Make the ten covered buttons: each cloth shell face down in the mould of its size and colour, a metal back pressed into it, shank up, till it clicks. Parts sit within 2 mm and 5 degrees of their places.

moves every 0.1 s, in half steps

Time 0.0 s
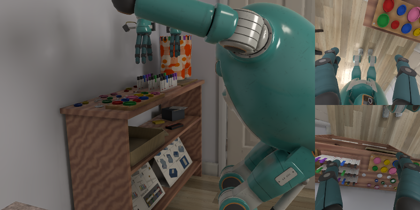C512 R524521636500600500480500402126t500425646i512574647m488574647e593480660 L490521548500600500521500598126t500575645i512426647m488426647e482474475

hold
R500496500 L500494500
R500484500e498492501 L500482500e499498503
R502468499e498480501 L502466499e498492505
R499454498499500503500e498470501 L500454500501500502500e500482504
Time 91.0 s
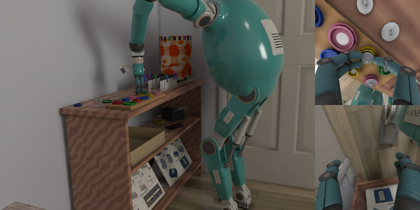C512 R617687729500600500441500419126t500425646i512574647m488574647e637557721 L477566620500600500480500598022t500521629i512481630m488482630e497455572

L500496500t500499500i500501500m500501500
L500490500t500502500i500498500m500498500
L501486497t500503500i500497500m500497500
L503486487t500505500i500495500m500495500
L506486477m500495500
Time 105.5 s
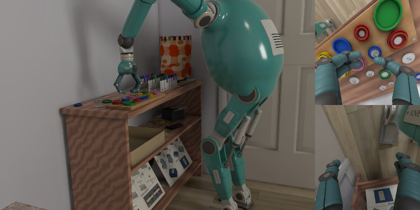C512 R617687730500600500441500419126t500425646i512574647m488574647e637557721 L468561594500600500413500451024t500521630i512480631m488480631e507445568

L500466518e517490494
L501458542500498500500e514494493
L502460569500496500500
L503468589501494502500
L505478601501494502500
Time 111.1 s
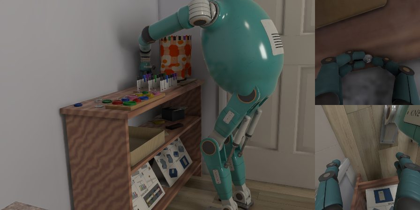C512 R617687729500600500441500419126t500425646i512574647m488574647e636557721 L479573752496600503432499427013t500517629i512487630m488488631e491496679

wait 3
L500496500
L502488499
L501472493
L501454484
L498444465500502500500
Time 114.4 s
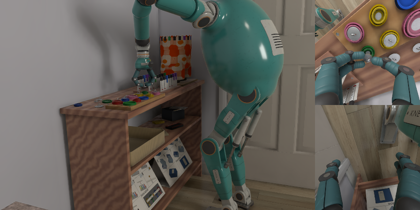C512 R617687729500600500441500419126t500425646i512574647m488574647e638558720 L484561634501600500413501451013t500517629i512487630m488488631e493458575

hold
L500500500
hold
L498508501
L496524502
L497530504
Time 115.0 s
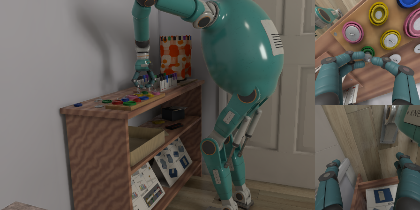C512 R617687729500600500441500419126t500425646i512574647m488574647e638558720 L483563634500600500413500451013t500517629i512487630m488488631e492459576

L499522503
L500512500
hold
hold
hold
Lt500497499i500502499m500503499
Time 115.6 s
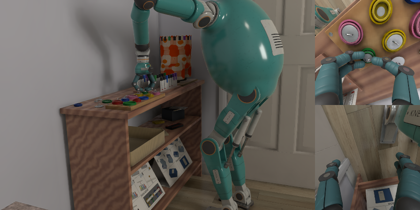C512 R617687729500600500441500419126t500425646i512574647m488574647e638558720 L483566635500600500413500451013t500517629i512487631m488488631e491461577

L500496500t500501500i500501500m500501500
L500492500t500502500i500498500m500498500
L501486502t500503500i500497500m500496500
L509484504t500505500i500494500m500492500
L518486509t500503500
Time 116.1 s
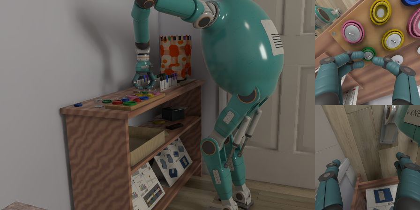C512 R617687729500600500441500419126t500425646i512574647m488574647e638558720 L484564635501600500413500451018t500520630i512484631m488485631e491460576

L519494511
L516502510
L512514505
L503526501
L502532499t500500501
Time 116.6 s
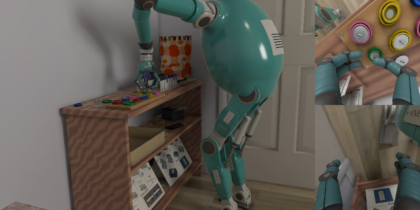C512 R617687730500600500441500419126t500425646i512574647m488574647e637558720 L487565637499600500413499451022t500520626i512481631m488480631e490462577

L504538500
L507534501t500502506
Lt500503509
L510512502t500505511
L508496498t500507513
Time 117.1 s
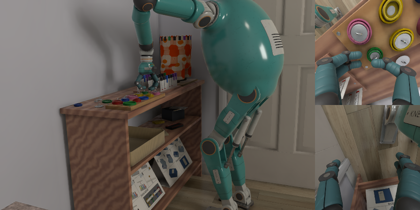C512 R617687729500600500441500419126t500425646i512574647m488574647e637558721 L487566637498600499413498451019t500516623i512481631m488480631e490463578

L505482497t500508512
L502476495t500508511
L500482496t500506507
Lt500499498
Lt500496494
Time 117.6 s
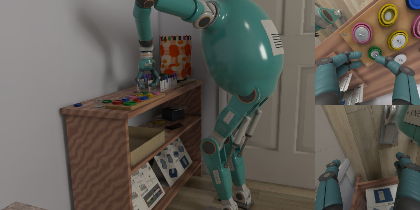C512 R617687730500600500441500419126t500425646i512574647m488574647e638558720 L488561637500600500413500451028t500525636i512481631m488480631e492460576

hold
L498498501
L495484507500498500500
L489468517500494500500t500500499
L476458537500488500500
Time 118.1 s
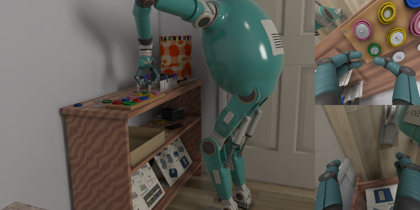C512 R617687730500600500441500419126t500425646i512574647m488574647e638558720 L486558639500600500414500449023t500521630i512481631m488480631e492459576

L464456557498482501500
L456456572498478501500e462516540
L451458579500474500500e459516555
L448460583500472500500e457520560
L450466582500474500500
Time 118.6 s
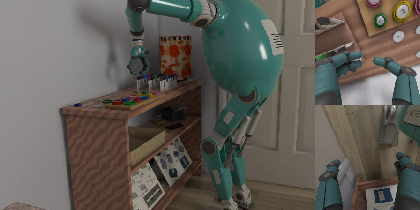C512 R617687729501600500441500419126t500425646i512574647m488574647e637558720 L474546658500600499427500432024t500521629i512481631m488480631e482463588

L452468577500476500500
L459476564500478500500
L470490547500484500500
L482502530501490502500
L491504514
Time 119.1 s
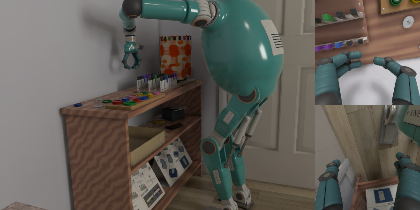C512 R617687730500600500441500419126t500425646i512574647m488574647e637558721 L465541673500600499440500420024t500521629i512481631m488480631e475468602

hold
hold
L500500500
B500500499
B500500492
B500500477
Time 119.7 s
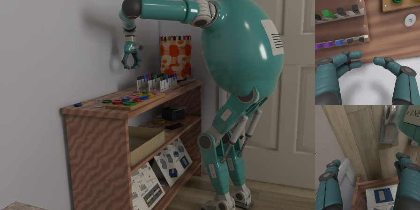C512 R618687729500600500440500420126t500425646i512574647m488574647e638558720 L465541675500600500440500420024t500521629i512481631m488480631e475468603

B501500461
B501500447
B501500438
B501500433
B502500433
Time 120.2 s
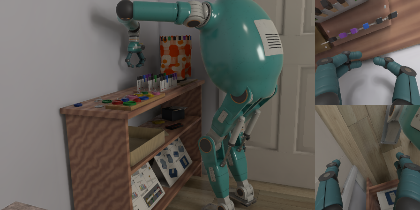C512 R630687725500600500425500434126t500425646i512574647m488574647e648558712 L469541703500600500425500434024t500521629i512481631m488480631e464468630

B502500436
B501500443
B501499453
B500499469
B500500485
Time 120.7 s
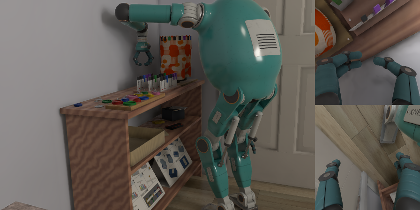C512 R641687719500600500414500450126t500425646i512574647m488574647e656558703 L479541729500600499413499450024t500521629i512481631m488480631e460468659

L500500500500500500500
hold
hold
hold
L501504511500502500500
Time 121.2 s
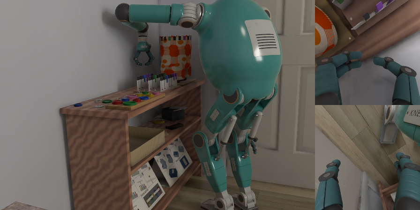C512 R641687719500600500413500450126t500425646i512574647m488574647e656558702 L479541730500600499413499451024t500521629i512481631m488480631e460468660

L501510524500504500500
L504516543500506500500
L507522557
L516528570
L522532578
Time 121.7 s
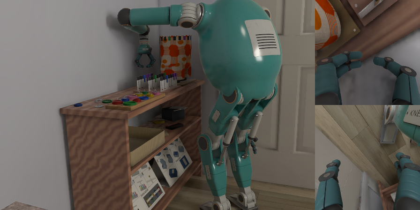C512 R641687719500600500413500450126t500425646i512574647m488574647e656558702 L481546743500600499411500454024t500521629i512481631m488480631e462474673

L528534580
L530534579500500500500
L531534578
L534534579499500498500
L536534578
